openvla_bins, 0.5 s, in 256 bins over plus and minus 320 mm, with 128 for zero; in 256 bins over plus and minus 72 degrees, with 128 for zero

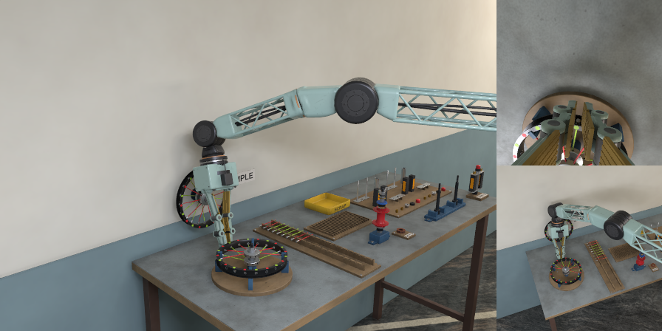R -73 234 1564, 15 99 -4, 72 -8 69, 10. Base. Camera 733, 0 -96 -28

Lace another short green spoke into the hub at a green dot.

126 127 130 128 128 128 14 128 128 128
